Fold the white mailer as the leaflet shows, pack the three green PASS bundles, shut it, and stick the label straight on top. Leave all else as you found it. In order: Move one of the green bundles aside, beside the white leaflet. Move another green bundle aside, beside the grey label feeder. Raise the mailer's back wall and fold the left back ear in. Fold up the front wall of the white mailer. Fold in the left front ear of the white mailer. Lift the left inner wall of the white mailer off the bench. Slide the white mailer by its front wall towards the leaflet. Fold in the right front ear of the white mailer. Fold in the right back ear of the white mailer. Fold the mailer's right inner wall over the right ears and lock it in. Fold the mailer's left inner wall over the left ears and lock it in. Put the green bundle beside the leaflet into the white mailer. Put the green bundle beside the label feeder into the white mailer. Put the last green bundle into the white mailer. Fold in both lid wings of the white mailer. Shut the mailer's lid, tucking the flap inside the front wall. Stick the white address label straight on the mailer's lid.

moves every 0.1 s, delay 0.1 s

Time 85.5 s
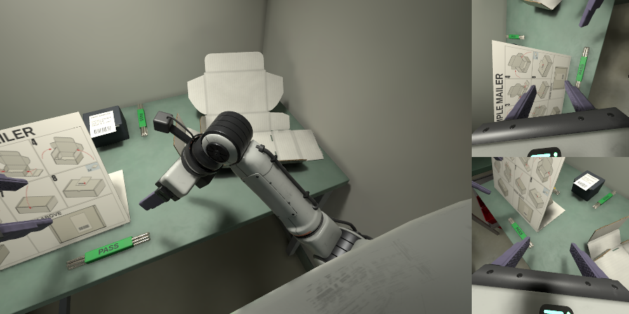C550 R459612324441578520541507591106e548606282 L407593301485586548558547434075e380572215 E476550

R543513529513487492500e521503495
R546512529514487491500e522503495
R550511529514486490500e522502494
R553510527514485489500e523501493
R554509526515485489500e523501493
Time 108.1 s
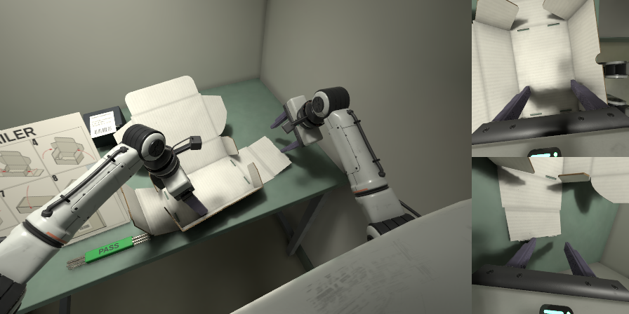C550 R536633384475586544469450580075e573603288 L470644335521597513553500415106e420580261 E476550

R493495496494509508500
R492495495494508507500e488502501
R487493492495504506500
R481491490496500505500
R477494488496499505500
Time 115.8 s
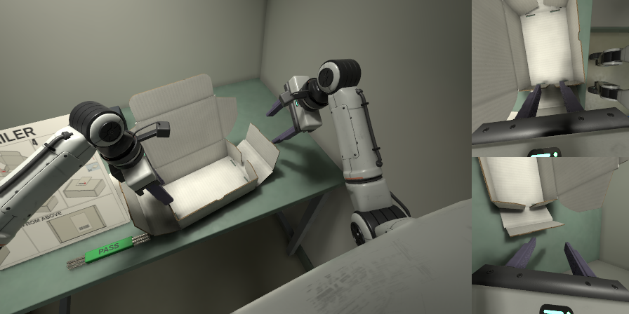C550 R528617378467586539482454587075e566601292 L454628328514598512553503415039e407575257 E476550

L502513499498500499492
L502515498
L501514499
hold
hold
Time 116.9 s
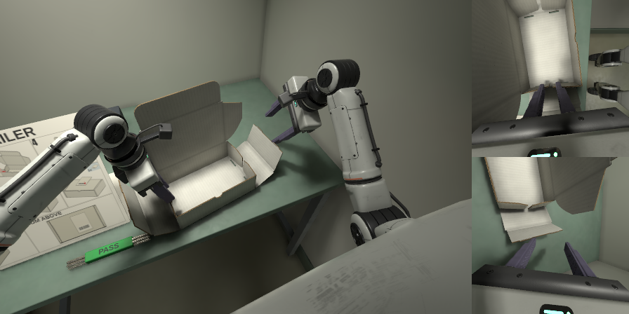C550 R526617377467586539480453586075e566601291 L455629328515598511553502415030e407575257 E476550

R476494488507489494500e498503495 L499513497
R477494488507490494500e498503495
R477495488506492495500
R477497487505495496500
R477498487504498497500
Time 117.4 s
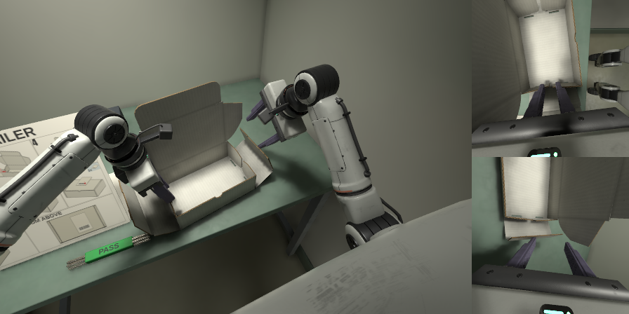C550 R513614370468584543460447575075e564603289 L455630329515598511553502415029e408575257 E476550

R477500487503499498500
R477501487503499499500
R477504487502499500500
R478506487502499501500e490506488
R481509489
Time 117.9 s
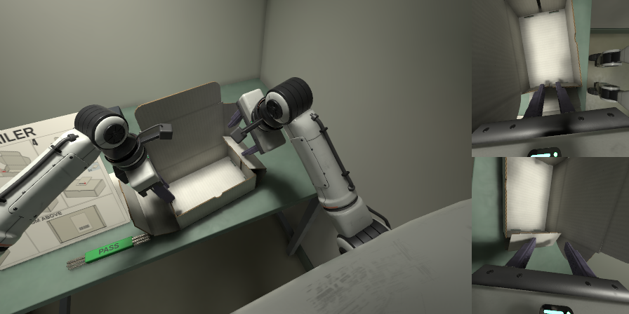C550 R501613362470582548456443570075e559605286 L455630329515598511553502415029e408575257 E476550

R484510491501500501500
R488511493501500501500
R492512495501500501500
R495514497501500501500
R498515499500501501500
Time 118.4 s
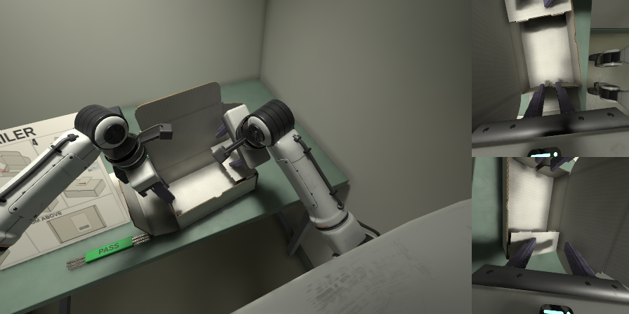C550 R493619357468580551457440568075e558608278 L455630329515598512553502415029e408575257 E476550

R501513501500505500500
R502511502499509500500
R503511502499511500500
R505511502499511500500
R506510503499511500500
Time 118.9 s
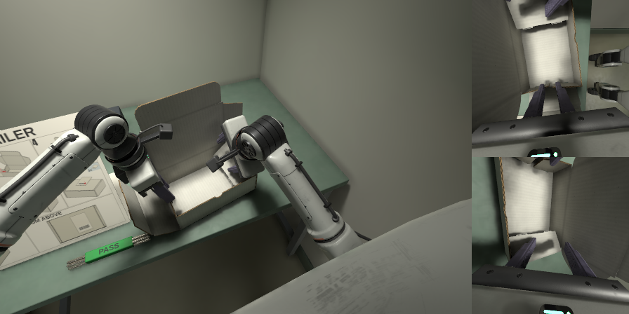C550 R494624357475580555467439572075e556610274 L455630329515598512553502415029e408575257 E476550

R506509503499511500500
R507509504500511499500
R507509504500510499500
R506507503499508500500
R506506503499507500500e493501495
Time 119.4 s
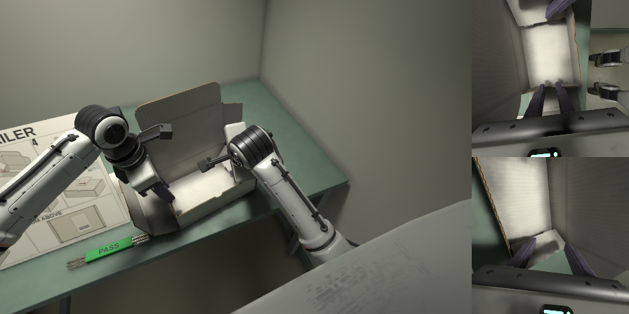C550 R497627358485580559480439577075e553610272 L455630329515598512553502415029e408575257 E476550

R506506503500507499500
R505505503500506499500
hold
R502502503
hold
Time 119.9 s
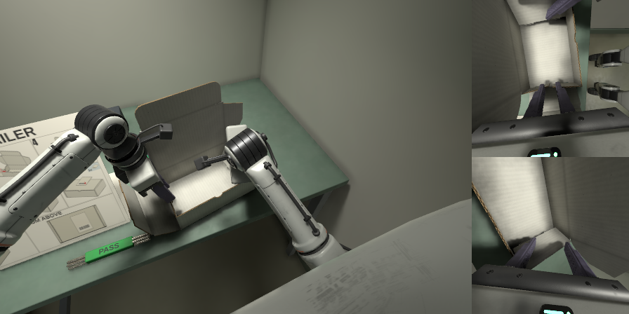C550 R499629359491580559489440579075e550610270 L455630329515598512553502415029e408575257 E476550

hold
R496498497
R491494492
R489493491
R491495492
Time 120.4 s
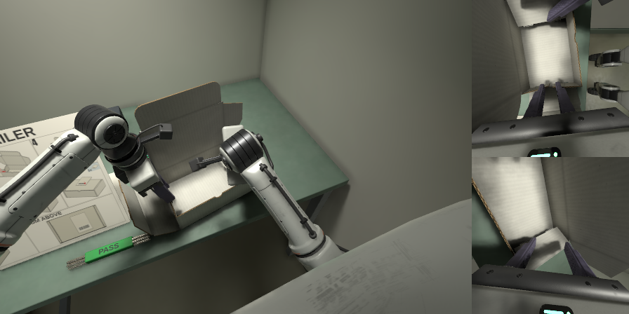C550 R496627356492580559489440579075e548610270 L455630329515598512553502415029e408575257 E476550

R496500497
R501505501
R504507504500500500500
R507508505
R510509507
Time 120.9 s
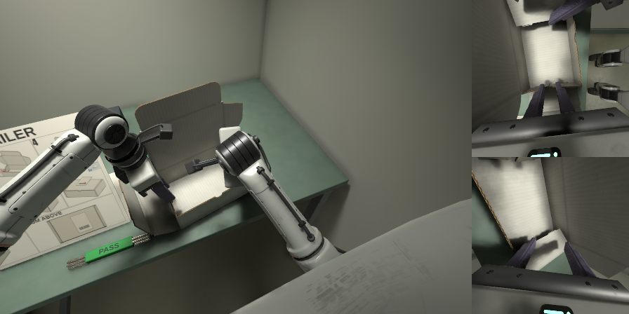C550 R495627355491580559489440579075e547610269 L455630329515598512553502415029e408575257 E476550

R512510509
R513511512
R511510511
R510510511
R508509512
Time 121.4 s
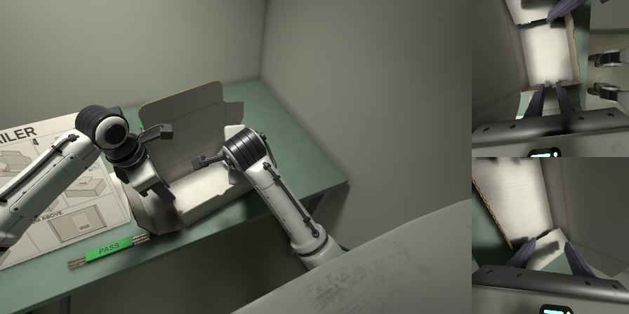C550 R497628357489580558490441580075e549610270 L456630329515598512553502415029e408575258 E476550

R508507511
hold
hold
hold
hold
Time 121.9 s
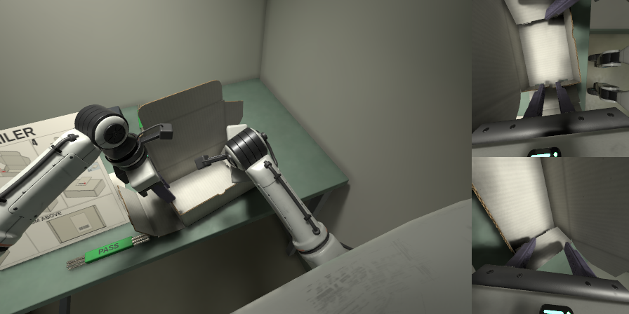C550 R499629359491580559489440579075e550610270 L456630328516598511553501415029e408575257 E476550

hold
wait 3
R501501507494497499507
R503501512489493497517 L497514498
R504504510490491494500
R505508505494490492518 L497515498
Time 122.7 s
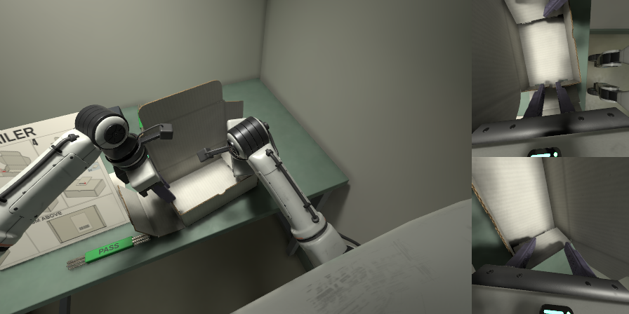C550 R499629361490585552484447583078e549609276 L456630329516598511553501415029e408575257 E476550

R507511504497492491500
R508512505499495491500 L497516497
R509512506501495493500
R510516506500493496500 L496517497
R511519507499492497500
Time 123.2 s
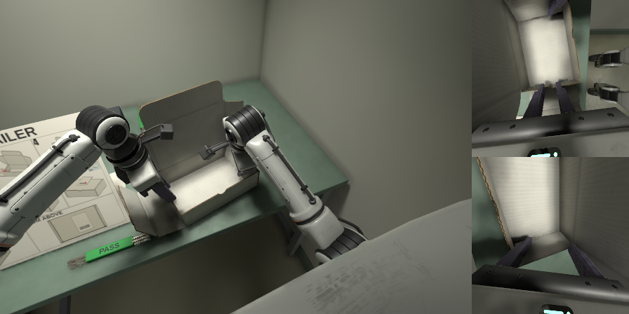C550 R500632362493588547467454582097e550607282 L456630329516598512553502415029e408576258 E476550

R512522507497493496500
R512523507496495495500
R513524507495497495500
R513526507495498495500
R513527507
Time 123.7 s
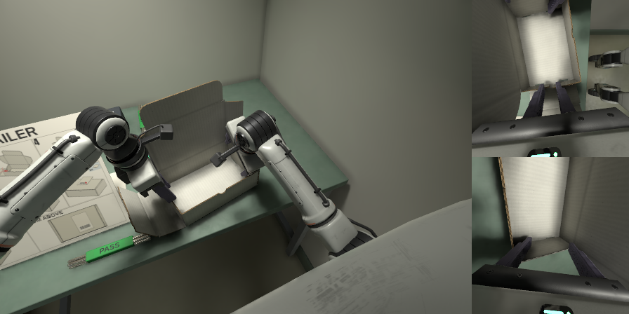C550 R501633364485586548457451575097e556608282 L456630330516598513553502415029e408576258 E476550

R513528507494500494500 L496517498
R513529507
R513531507494500493500
R514532506494499493500
R514532506
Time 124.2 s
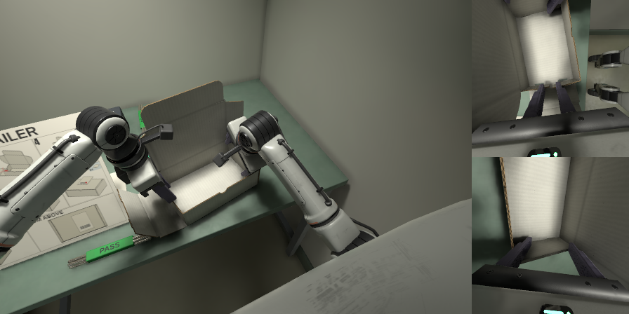C549 R501633364485586548456450575097e557608282 L456630330516598512553502415030e408576259 E476550

hold
hold
hold
hold
R512524505493502495500 L496515499
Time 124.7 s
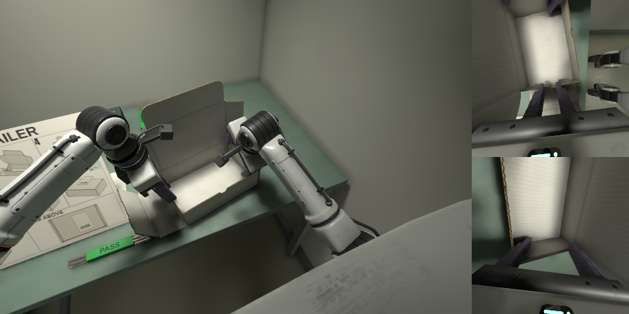C549 R501634364484586548456450575097e557608282 L456630330516598512553502415030e408576259 E476550

R509517504493504496500 L496513499
R507510502492507497500e487498506 L496512499
R505502500492508498494e484497506
R502496498493508501500
R497489498495509504486
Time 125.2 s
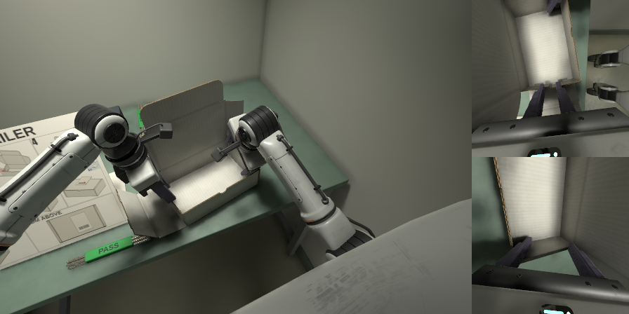C550 R502632363486588545461453580097e554607281 L456629328516598511553501415030e408575257 E476550

R493483497497509505500
R493484497497508505500
R496491498498504504500
hold
hold
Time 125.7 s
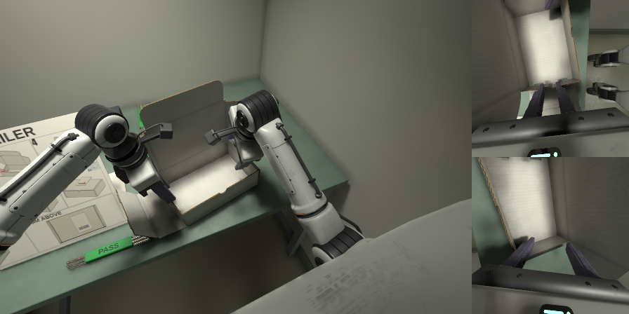C550 R500625361484589542477456586083e548606282 L456630328516598511553501415030e408575257 E476550

R499502501
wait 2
R499502502
R498502502
hold
R499502501
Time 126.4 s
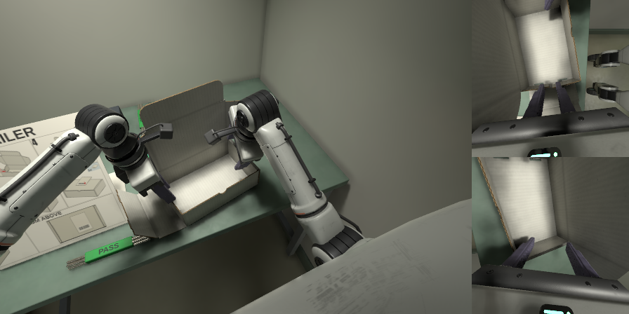C550 R499625361484590542476456586083e548606283 L456630328516598511553501415030e408575257 E476550

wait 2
R495505501501496499492 L496499498
R490509500501492499484 L496486498499500502512
R488510499501491500500 L498474499502499503500
R489509499501490500491 L498468497505499506533
R489509499501490499500 L495470495508498509500
